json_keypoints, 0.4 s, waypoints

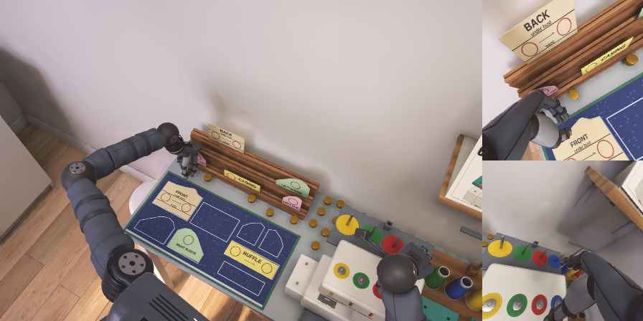R 600 -146 1108, 0 0 -100, 100 0 0, 96, tips 15 -12 123, 21 106 124, 4 106 125, -13 107 122, -28 104 102. L 411 556 826, -37 -33 -87, -81 -34 47, 13, tips 15 -33 125, 23 -61 126, 6 -61 126, -10 -41 66, -22 -39 59. Camera 115 -188 2085, 32 45 -83, 80 -60 -2
{"right": {"points": [599.6, -145.8, 1227.6, 541.5, -145.9, 1107.6, 657.5, -145.9, 1107.6], "thumb": [15.0, -12.0, 123.1], "index": [21.1, 105.6, 124.2], "middle": [4.0, 106.3, 125.3], "ring": [-12.5, 106.7, 121.6], "little": [-28.1, 104.3, 102.2]}, "left": {"points": [455.8, 595.3, 930.8, 397.9, 550.7, 834.3, 424.5, 561.9, 818.7], "thumb": [15.1, -33.0, 124.6], "index": [23.2, -60.8, 125.9], "middle": [6.0, -60.9, 125.7], "ring": [-10.1, -40.7, 66.3], "little": [-21.7, -39.3, 59.3]}}

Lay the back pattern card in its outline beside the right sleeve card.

{"right": {"points": [599.4, -146.2, 1227.7, 541.4, -146.2, 1107.7, 657.4, -146.2, 1107.7]}, "left": {"points": [518.2, 570.7, 1054.0, 505.7, 551.6, 934.8, 538.8, 566.0, 934.5], "thumb": [15.1, -31.4, 124.6], "index": [24.0, -62.4, 126.0], "middle": [6.0, -62.5, 125.7], "ring": [-10.1, -40.7, 66.5], "little": [-20.9, -39.3, 58.6]}}
